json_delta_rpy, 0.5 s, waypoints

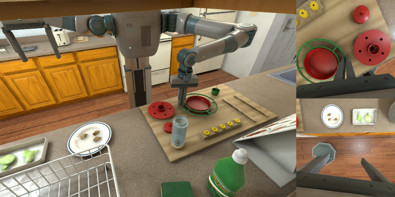R 353 -489 316, 0 0 -100, 0 -100 0, 128. L 510 146 38, 0 0 -100, -22 -97 0, 6. Base. Camera 1059 -147 519, -79 16 -59, 22 98 -3

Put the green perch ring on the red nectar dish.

{"right": {"position": {"x": -0.1, "y": -0.1, "z": -0.1}, "rotation": {"roll": 0.0, "pitch": -0.1, "yaw": 0.0}}, "left": {"position": {"x": 0.4, "y": 0.2, "z": -3.8}, "rotation": {"roll": -0.3, "pitch": 0.1, "yaw": -0.1}, "grip": 0.16}, "base": {"forward": 0.0, "left": -0.1, "turn_left": 0.0}}
